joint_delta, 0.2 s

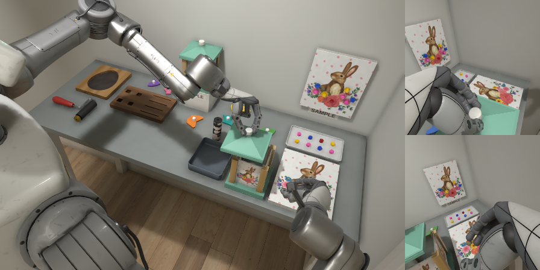R joints 6 39 20 112 -117 70 -139, 572 -329 210, 26 70 -67, 94 -34 0, 30, tips 15 27 134, 25 74 135, 6 74 135, -11 74 131. L joints 91 38 -97 103 49 -31 100, 652 -117 224, -17 -45 -88, -93 36 -1, 15, tips 16 -34 134, 26 -65 135, 6 -65 135, -12 -47 60. Torso joints 798. Base. Camera 38 -484 892, 52 48 -71, 69 -72 3

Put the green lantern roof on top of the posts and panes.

R500499499501499500501500t500500500i500500500m500500500r500500500 L502454500449519512478485t500482494i498509497m500509497r500500500 B500500500
